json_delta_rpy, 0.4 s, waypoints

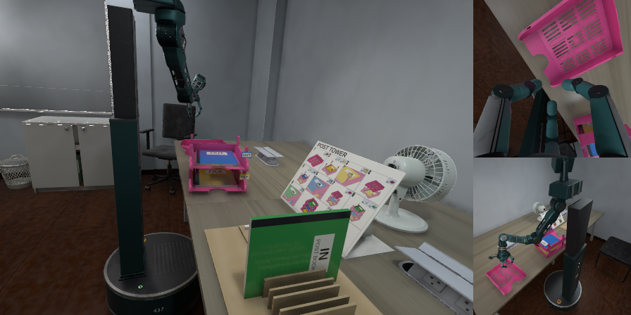R 269 470 1015, 2 0 -100, 49 -87 1, 40, tips 0 -29 153, 24 14 153, -24 14 152. Base. Camera -20 -1240 1211, 34 90 -27, 94 -33 7

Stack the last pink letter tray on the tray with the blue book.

{"arm": {"position": {"x": -2.1, "y": 0.0, "z": 0.6}, "rotation": {"roll": 0.0, "pitch": -0.2, "yaw": 0.0}, "thumb": {"thumb_x": 0.0, "thumb_y": -0.2, "thumb_z": 0.0}, "index": {"index_x": 0.2, "index_y": -0.2, "index_z": -0.1}, "middle": {"middle_x": -0.2, "middle_y": -0.2, "middle_z": -0.1}}, "base": {"forward": 39.8, "left": 0.0, "turn_left": 0.0}}
